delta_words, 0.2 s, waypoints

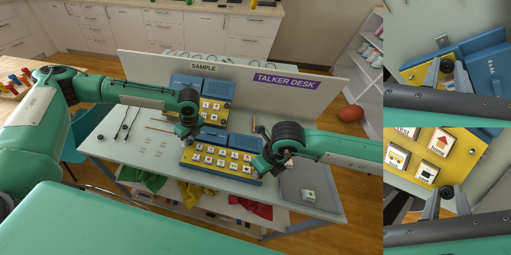R 241 528 234, -1 100 -1, 91 1 41, 24. L -9 530 378, 1 100 0, 74 0 67, 24. Base. Camera 580, 0 76 65, 100 0 0

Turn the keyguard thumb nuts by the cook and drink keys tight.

R right 1 away 1 cw 12 close 15 L left 1 cw 12 close 15 B500500500
